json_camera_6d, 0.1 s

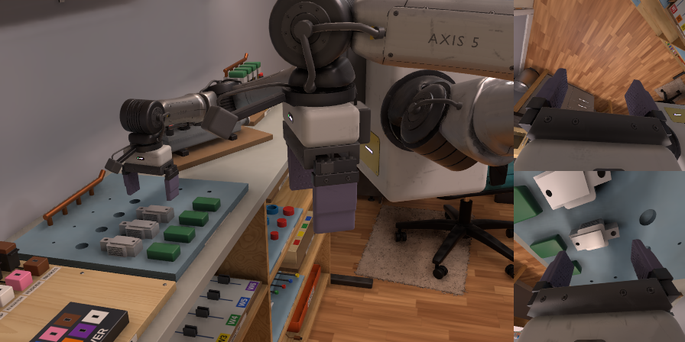R -235 43 1252, 5 93 38, -92 -10 38, 94. L 64 26 568, 5 93 37, -16 -36 92, 94. Base. Camera 1476, -5 -93 -37
{"right": {"position": [-0.235, 0.043, 1.252], "rotation": [-0.389, 0.364, -0.846, -0.920, -0.105, 0.378], "gripper": 0.094}, "left": {"position": [0.064, 0.026, 0.568], "rotation": [-0.986, 0.104, -0.130, -0.159, -0.358, 0.920], "gripper": 0.094}, "base": [0.000, 0.000, 0.000]}

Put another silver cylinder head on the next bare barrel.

{"right": {"position": [-0.235, 0.049, 1.244], "rotation": [-0.316, 0.371, -0.873, -0.948, -0.077, 0.310], "gripper": 0.094}, "left": {"position": [0.064, 0.026, 0.568], "rotation": [-0.986, 0.104, -0.130, -0.159, -0.358, 0.920], "gripper": 0.094}, "base": [0.000, 0.000, 0.000]}
